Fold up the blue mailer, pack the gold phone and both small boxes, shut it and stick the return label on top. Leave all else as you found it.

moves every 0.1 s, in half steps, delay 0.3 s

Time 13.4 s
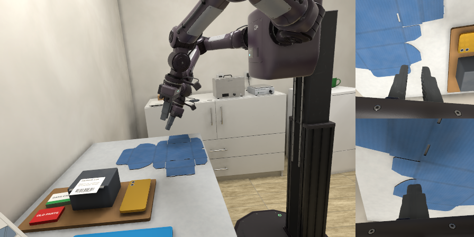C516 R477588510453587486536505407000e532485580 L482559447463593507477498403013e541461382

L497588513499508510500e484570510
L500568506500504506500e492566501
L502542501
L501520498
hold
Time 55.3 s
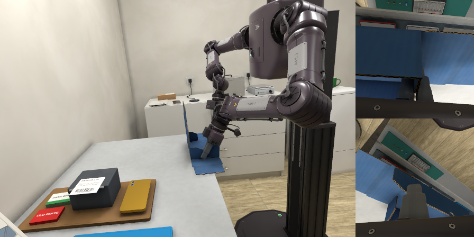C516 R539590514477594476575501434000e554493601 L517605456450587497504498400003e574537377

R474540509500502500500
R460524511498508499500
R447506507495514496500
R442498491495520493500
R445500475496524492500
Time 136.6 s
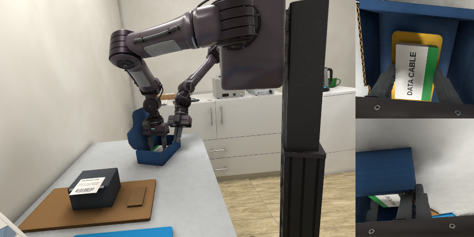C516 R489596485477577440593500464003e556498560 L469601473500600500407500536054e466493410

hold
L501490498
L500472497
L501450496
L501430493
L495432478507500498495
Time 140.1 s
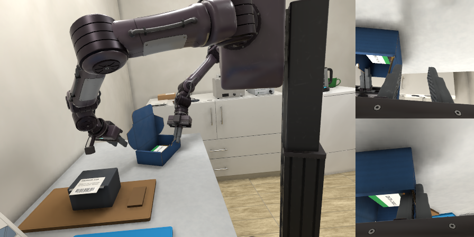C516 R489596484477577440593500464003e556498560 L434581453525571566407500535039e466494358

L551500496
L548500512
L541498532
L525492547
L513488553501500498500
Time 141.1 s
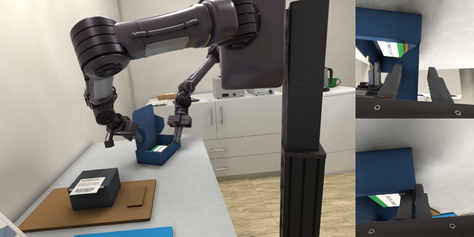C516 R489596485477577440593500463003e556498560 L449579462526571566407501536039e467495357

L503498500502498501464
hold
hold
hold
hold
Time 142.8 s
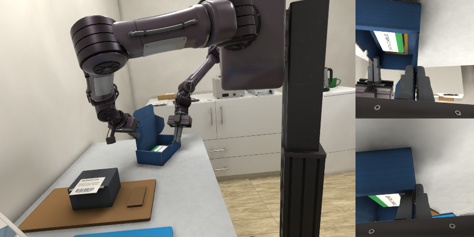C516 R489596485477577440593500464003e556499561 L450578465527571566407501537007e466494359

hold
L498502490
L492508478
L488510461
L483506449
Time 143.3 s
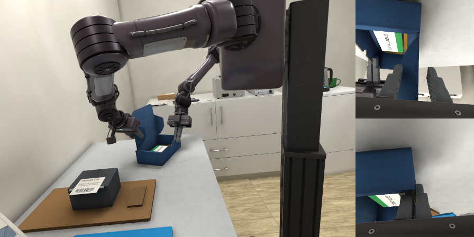C516 R489596485477577440593500464003e556499561 L450578465526571566407501536037e466494358

L485486453
L492450472
L498422487
L500406494e509458484
L505410509495500503489
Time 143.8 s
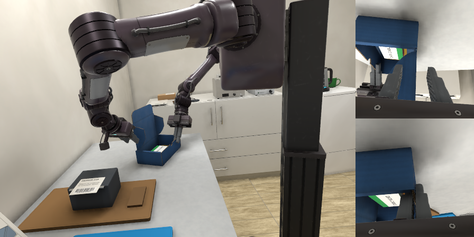C516 R489596485477577440593500464003e556499561 L446580456526571566407501536037e468493353

L513428534485500506500
L520442556475500508475
L523440572470500511500
L530442580468500513483
L531448584471500512500e479440621
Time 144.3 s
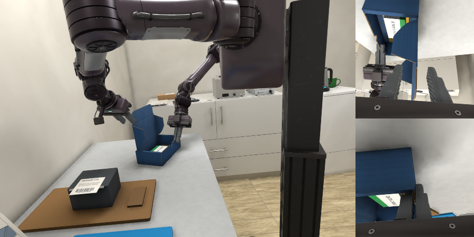C516 R489596484477577440593500464003e556498560 L446557456524574563407500536031e469483350

L532468587479500509500e489452622
L536494591489500504500
L534510578496500502500
L525510555
L512504529
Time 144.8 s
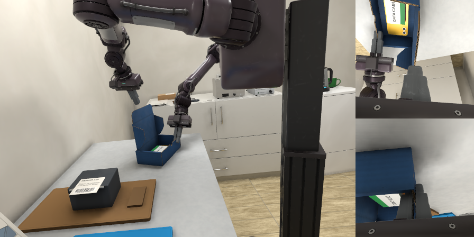C516 R489596484478577440593500464003e556498560 L453544478516590541406500535000e463469377

L505502509
hold
hold
hold
hold
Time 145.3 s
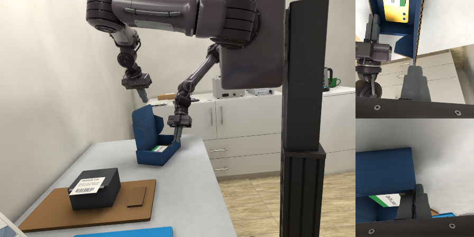C516 R489596484478577440594500465003e556498560 L459546492515591539406500535000e463470391

L501498496
hold
L501498496
hold
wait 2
L501508498
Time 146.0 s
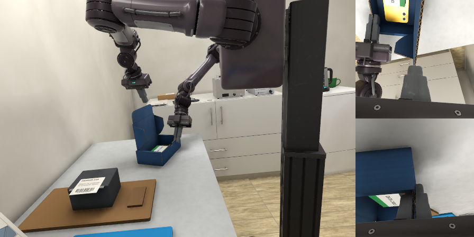C516 R489596484478577440593500465003e556498560 L458546492515591540406500535000e462470391

L500516500
L504520498500498500500
L508518496
L519514493
L529516488
L532522487
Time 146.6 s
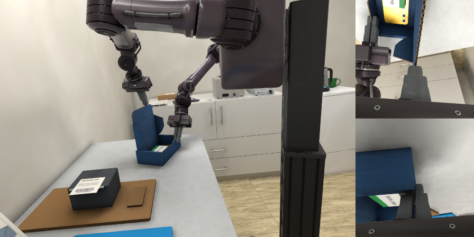C516 R489596485478577440593500464003e556498560 L459549492515591540406500535000e462472391

L530528489
L530534489
L530540489
L527546489
L523550491e497516500
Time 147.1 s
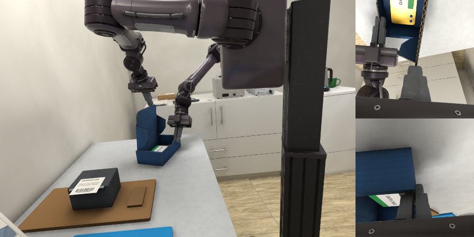C516 R489596485477577440593500464003e556498560 L465550489514590541406499534000e462473388

L519540493
L519528493
L519528493
R501500498499500502510 L515530494
R501500498500500500506 L511530496
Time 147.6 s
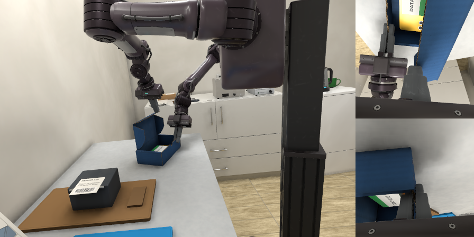C516 R489596485478577440593499464003e556498560 L471558487515591540406500535000e461476387

R503498500500500500514 L505524497
R503492505 L500500500
R506482515500500500515 L493476502
R510464532502498501500 L485460506
R508456546506498500524 L478454508
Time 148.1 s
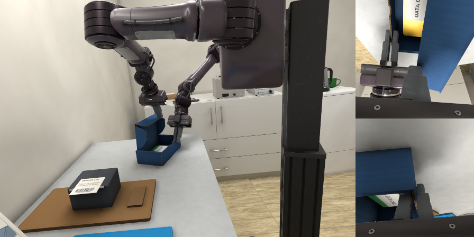C516 R489596485478577440593500464007e556498560 L474564486515591540406500535000e461480387

R490468546516498493500 L474452509
R468486541526498491511 L471456510500500500512
R460496535529500490500 L464472509e504480517
R466500529527500489500 L460488511500500500528
R480512517516500493500 L457498514
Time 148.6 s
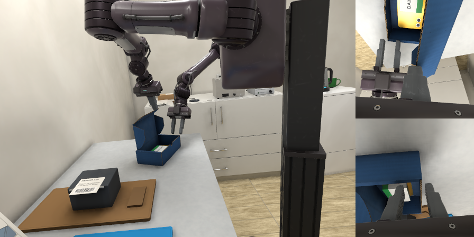C516 R489588495480582447594500465038e561493562 L469553488515591540406500535000e461475387

R494524508507500498500 L456504515500500500536
R503526503 L466506513
R504520498 L477504509502500501500
L487502502
R504516498
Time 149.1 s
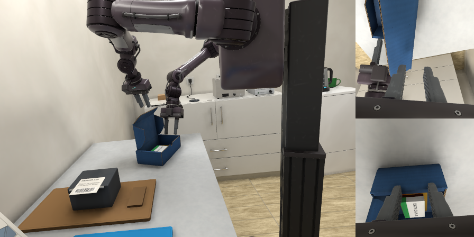C516 R482591501486591460594500465039e550491560 L457551492515591539406501535026e462473392

hold
hold
hold
hold
L498498499
hold
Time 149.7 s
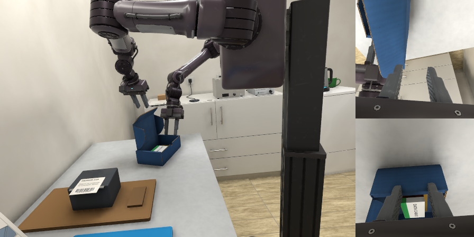C516 R482592501485590459594500466039e550492559 L454552493515591540406500535036e462473394

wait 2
L511508496
L523516491
L530522486
L534524484
L536530486
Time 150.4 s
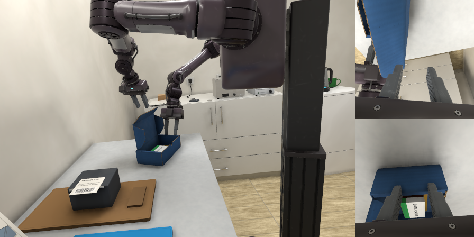C516 R482592501485590459594500466039e550492559 L455553493515591540406500535036e462474394

L532534487e498512493
L532536487
L532534487
L532534487500500503500
L532538487502500507500
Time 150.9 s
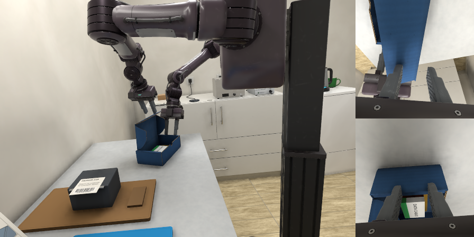C516 R482592501485590459594501466039e550492559 L464560490515591540406500535036e461477390

L532540487505500512500
L529540488507500516500
L527540489506500521500
L523542491508500525500
L522544492509500526500e499522502
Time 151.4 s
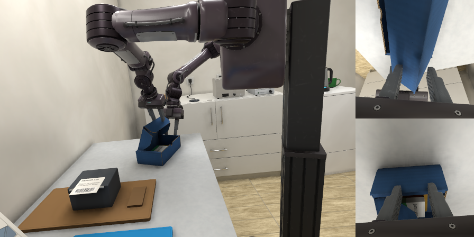C516 R482592501485590459594501466039e550492559 L472569487510590542406495535036e461482387

L519544493509500523500e499520504
L516542493507500519500
L514540493506500515507
L518534491502500510500
L521528491
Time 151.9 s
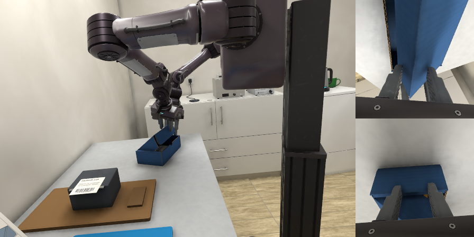C516 R482592501485590459594501466039e550492559 L479579484494588547409476534036e461488386

L522528490500500500500
L518526491
L514524493
L508520496
L504512498
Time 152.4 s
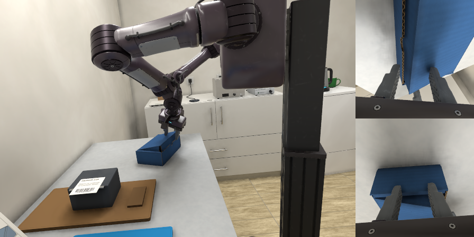C516 R482592501485590459594500466039e550491559 L485588482486585550412466533044e461494388

hold
hold
L501506498
L501512498
hold
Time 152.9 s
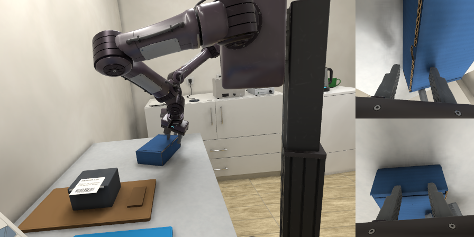C516 R482592501485590459594501466039e550491559 L487592481486585551412466533044e462496388

L498504499
Le499494507
hold
hold
hold
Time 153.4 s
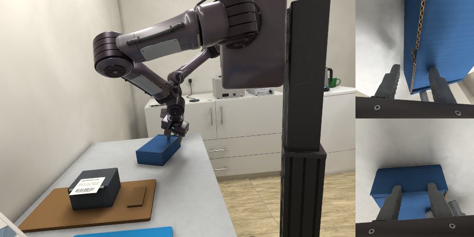C516 R482592501485590459594501466039e550491559 L487593481486585551412466533044e462497388

L498486499
L498466499
L497452495504496498500
L496450486508492496500
L494466476516488493500
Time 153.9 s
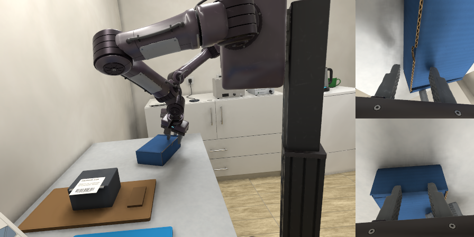C516 R482592501485590459594501466039e550492559 L487591481486585550412466533044e461496389

R504512498 L489482467525482489500
R504498498 L487492460529478488500e514516402
R503480497504500498487 L486492457529476488500e520514407
R493464486504500498500 L488490458529476488500e530524405
R485456477504500498469 L489490457530476489497e544540401
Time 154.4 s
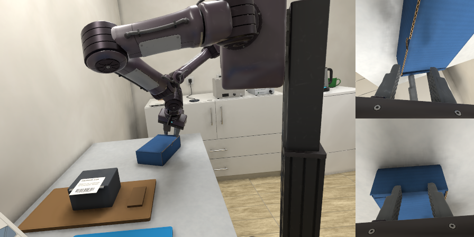C516 R482592501485590460594500466039e550492559 L485582476485578560407468517044e462494375

R480460468505500497500 L488490456530478489500e551540412
R479466466507502498461 L488490456530478489500e554534417
R481474473 L485490456530476489500e551526433
R489484483503500500500 L484490457530476489500e544516448
L485490459530478489500
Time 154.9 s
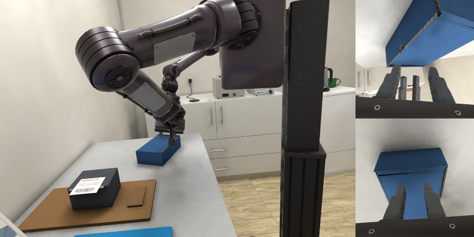C516 R479584497487592463594500465027e546488558 L481580466479563574403477491041e471501349

R500498500 L486490457529476488500
L486490457529476488500
L486490457530478489497
L486492454530476489497
L486490454529476488500
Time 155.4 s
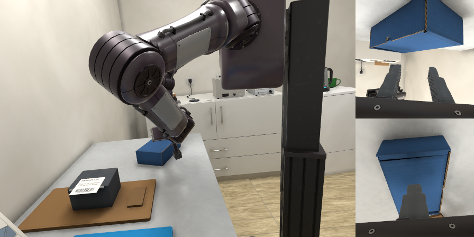C516 R476580493487593465594500465000e542486556 L476577452466543584407497463041e484505334

L485490456529476488500
L485490456530476489500
L486492454530478489500
L486494454529478488500
L486496454529476488500
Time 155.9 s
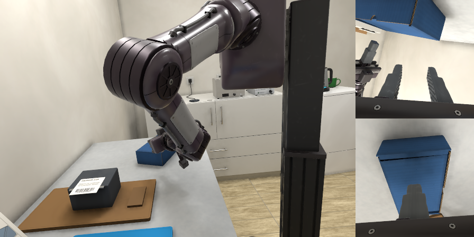C516 R476580493487593465594500465000e542486556 L472575441452526584417517447038e491508329

L486498454529476488500e520528498
L485500453530476489500e528530495
L484502450529476488497e531530495
L486504452529476488500e532530496
L486504452527476489500e534530497
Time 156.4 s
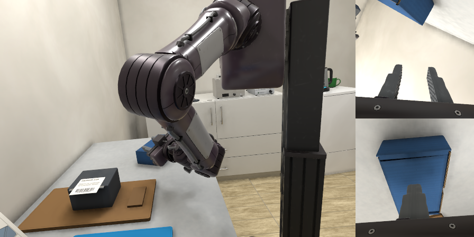C516 R476580493487593465594500465000e542486556 L467573427435509576435545439038e495513327

L486504452527476489500e533528499
R503500500 L486506452529476488500e534526497
L486506452530476489500e537526497
L486506449529476488500e539522497
L487506450529476488500e545518493
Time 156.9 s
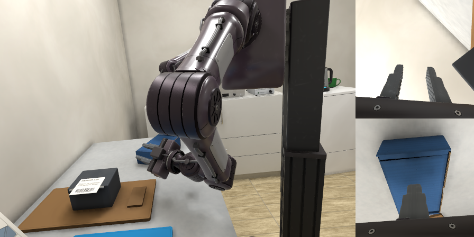C516 R476580493487593465594500465000e542486556 L462575413420498560455568442035e504520326

L487506450529476488497e549518494
L488508448529476488497e549516494
L488508448529476488500e545514496
L487508450527476489500e541512498
L487506450527476489500e537510500
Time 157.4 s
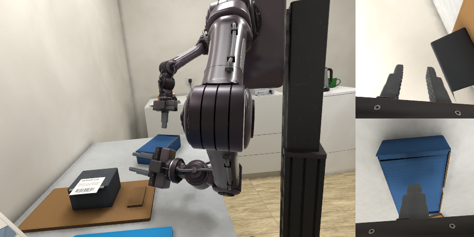C516 R476580493487593465594500465000e542486556 L459576401409495542474585455035e516526324

L487508450529476488500e537508500
L489510451529476488500e543506499
L490510450529476488500e544506500
L487508450529478488500e543502499
L474514460523482491500e537508505
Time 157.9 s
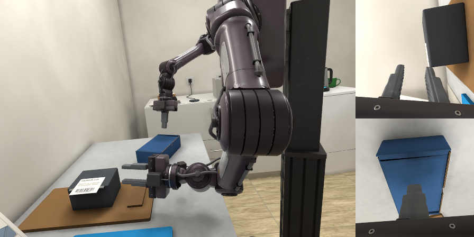C516 R476580493487593465594500465000e542486556 L454579385402498517494597478032e527529323

L462518471516486493500e531516513
L459518484508492496500e521520515
L465514494e514518514
L482506500e508512509
hold
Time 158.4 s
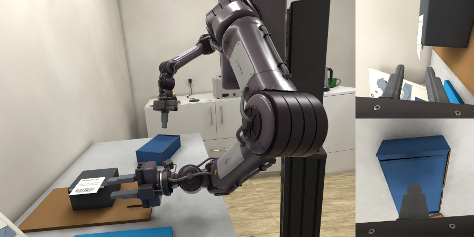C516 R476580493487593465594500465000e542486556 L447583375400505500505600500032e538531324

hold
hold
L502500501
hold
L492500501
L479502500
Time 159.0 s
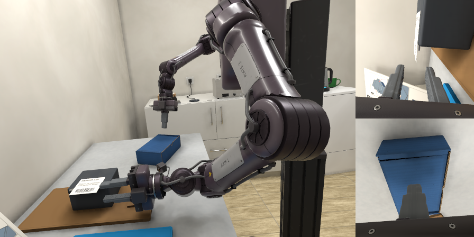C516 R476580493487593465594500465000e542486556 L443585374400505500505600500032e540533326

L468502504
L465502510
L471502512
L478500513501500498500
L488498511
